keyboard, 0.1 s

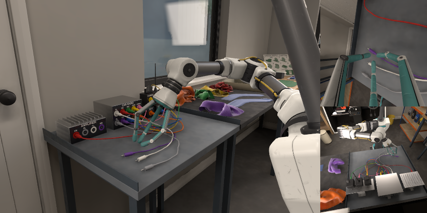R -71 308 692, -53 81 -25, 73 59 34, 22, tips 0 -17 200, 15 9 200, -15 8 199. Base. Camera 357, 0 26 97, 100 0 0

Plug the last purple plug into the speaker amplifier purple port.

> a7 f5 s3 q1
